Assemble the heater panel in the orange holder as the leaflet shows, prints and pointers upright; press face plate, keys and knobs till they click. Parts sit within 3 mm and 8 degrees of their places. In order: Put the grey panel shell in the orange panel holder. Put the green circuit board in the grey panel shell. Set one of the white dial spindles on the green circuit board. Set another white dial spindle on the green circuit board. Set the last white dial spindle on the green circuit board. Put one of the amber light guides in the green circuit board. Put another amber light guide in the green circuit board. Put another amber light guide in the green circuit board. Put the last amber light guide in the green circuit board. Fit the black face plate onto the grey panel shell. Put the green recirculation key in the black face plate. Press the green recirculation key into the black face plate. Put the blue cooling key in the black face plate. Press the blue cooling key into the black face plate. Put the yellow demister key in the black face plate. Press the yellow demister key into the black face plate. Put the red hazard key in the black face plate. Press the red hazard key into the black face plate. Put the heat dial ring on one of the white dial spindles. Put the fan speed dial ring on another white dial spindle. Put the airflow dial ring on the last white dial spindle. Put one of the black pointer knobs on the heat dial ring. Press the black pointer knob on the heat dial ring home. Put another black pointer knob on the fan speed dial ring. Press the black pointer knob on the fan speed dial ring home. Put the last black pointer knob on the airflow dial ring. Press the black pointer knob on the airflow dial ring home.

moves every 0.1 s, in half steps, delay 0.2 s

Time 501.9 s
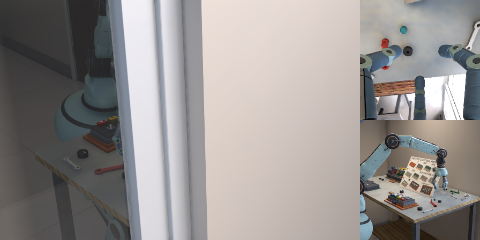C526 R463698618501600499507498400064t500460647i535520647m465520647e445613702

B541476500
B532482500
B520489500
B507496500
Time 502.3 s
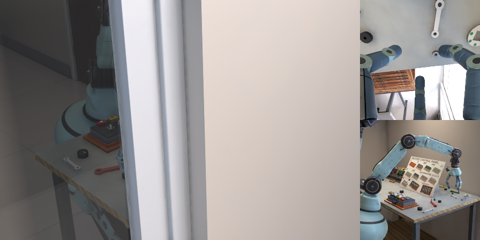C526 R468698594501600499507499400064t500460647i535520647m465520647e450613678

hold
hold
hold
hold
